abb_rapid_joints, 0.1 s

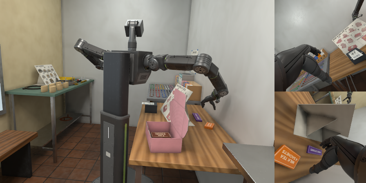R joints 15 95 -51 87 -23 51 34, 390 -486 149, 47 1 -88, 0 100 1, 74, tips 12 -4 104, 17 83 106, 3 83 105, -10 83 102, -24 82 89. L joints 54 130 -88 126 11 47 59, 285 378 317, 41 -40 -82, -58 58 -57, 81, tips 13 7 104, 20 -86 105, 5 -86 105, -8 -34 56, -18 -33 50. Torso joints 786. Base. Camera -998 -930 503, 76 62 -19, 64 -77 4
T_ROB_R: MoveAbsJ [14.8,95.4,-51.2,86.8,-22.7,50.7,33.6], vmax, fine, tool0;
T_ROB_R: g_MoveTo 74.3;
T_ROB_R: Set_thumb [12.2,-4.0,104.3];
T_ROB_R: Set_index [17.3,83.1,105.6];
T_ROB_R: Set_middle [3.4,82.7,105.1];
T_ROB_R: Set_ring [-10.4,82.6,102.2];
T_ROB_R: Set_little [-23.7,82.4,88.7];
T_ROB_L: MoveAbsJ [53.9,130.3,-88.4,126.0,11.3,47.2,59.2], vmax, fine, tool0;
T_ROB_L: g_MoveTo 80.5;
T_ROB_L: Set_thumb [12.8,7.2,104.3];
T_ROB_L: Set_index [20.0,-86.2,105.2];
T_ROB_L: Set_middle [5.2,-85.7,104.9];
T_ROB_L: Set_ring [-8.4,-33.9,55.6];
T_ROB_L: Set_little [-17.6,-33.1,49.7];
Set_torso [785.6];
Set_base [0.0,0.0,0.0];

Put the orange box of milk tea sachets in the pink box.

T_ROB_R: MoveAbsJ [13.0,90.2,-53.9,78.0,-20.9,52.9,26.1], vmax, fine, tool0;
T_ROB_R: g_MoveTo 74.2;
T_ROB_R: Set_thumb [12.3,-4.0,104.3];
T_ROB_R: Set_index [17.2,83.0,105.6];
T_ROB_R: Set_middle [3.4,82.9,105.1];
T_ROB_R: Set_ring [-10.3,82.3,102.1];
T_ROB_R: Set_little [-23.8,82.7,88.9];
T_ROB_L: g_MoveTo 80.4;
T_ROB_L: Set_thumb [13.0,7.3,104.5];
T_ROB_L: Set_index [19.9,-86.3,105.8];
T_ROB_L: Set_little [-17.3,-33.2,49.8];
Set_base [-0.3,0.0,0.0];
